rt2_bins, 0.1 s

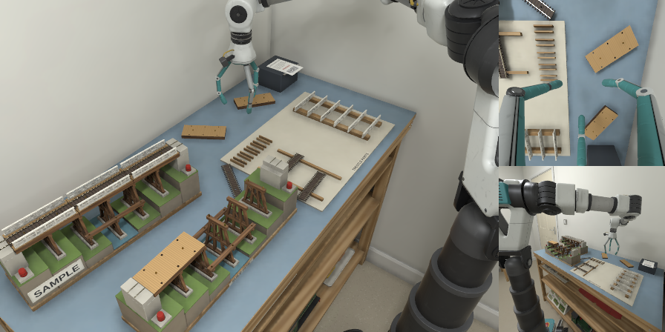R 418 -646 104, 0 0 -100, 31 -95 0, 94, tips 0 -52 200, 47 26 200, -47 27 200. Base. Camera 500 480 817, -7 -75 -66, -100 9 0

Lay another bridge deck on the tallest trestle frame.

0 122 111 122 128 128 122 119 128 128 128 128 128 128 128 128 128 128 128 128
